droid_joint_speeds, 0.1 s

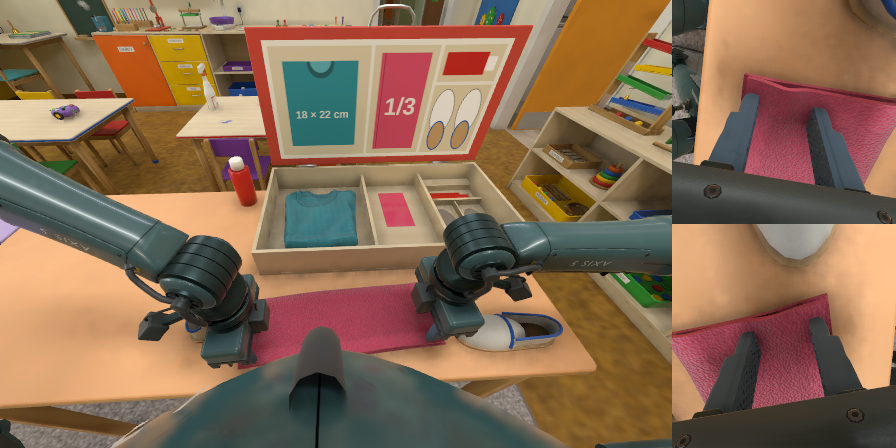R joints 77 55 -92 140 -105 87 -8, 283 -176 20, 1 0 -100, -100 -6 -1, 38. L joints 113 32 -129 140 -97 59 16, 263 130 20, 0 0 -100, 100 5 0, 37. Torso joints 256. Base. Head -3 45. Camera 110 -4 446, 71 -4 -71, -5 -100 0

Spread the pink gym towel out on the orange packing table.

[0.01, -0.01, 0.02, -0.05, 0.02, 0.00, -0.03, 0.72, 0.01, 0.03, 0.00, -0.04, 0.03, 0.00, -0.04, 0.72, -0.001, 0.000, 0.000, 0.00, 0.00, 0.00]
